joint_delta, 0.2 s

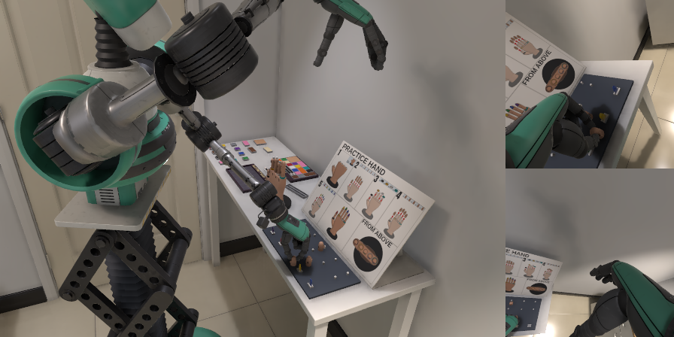R joints 123 17 -83 79 -96 95 -118, 491 13 630, 0 0 -100, 100 0 0, 96, tips 15 -12 123, 21 106 124, 4 106 125, -13 107 122, -28 104 102. L joints 21 35 -59 99 6 -56 54, 426 92 39, -1 0 -100, -99 17 1, 1, tips 15 -34 124, 16 -57 125, 6 -43 70, -10 -40 62, -21 -40 56. Torso joints 378. Base. Camera 336 -772 792, -4 88 -47, 100 5 1

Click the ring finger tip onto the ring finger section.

R501499500498500501499500 L511509491512507492507499t501485495i502513495m500500497r500500497l500500498 T499 B500500500
